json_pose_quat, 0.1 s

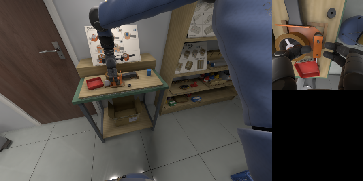R 692 187 81, -1 1 -100, -96 -28 0, 36, tips 0 -30 159, 15 28 160, -15 28 160. Base. Camera 141 2 451, 75 3 -66, 4 -100 0
{"arm": {"position": [0.692, 0.187, 0.081], "rotation": [0.001, -0.799, 0.601, 0.005], "gripper": 0.036, "thumb": [0.000, -0.030, 0.159], "index": [0.015, 0.028, 0.160], "middle": [-0.015, 0.028, 0.160]}, "base": [0.000, 0.000, 0.000]}

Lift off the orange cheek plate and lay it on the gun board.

{"arm": {"rotation": [0.002, -0.799, 0.601, 0.005], "gripper": 0.034, "thumb": [0.000, -0.027, 0.159], "index": [0.015, 0.026, 0.160], "middle": [-0.015, 0.026, 0.160]}}
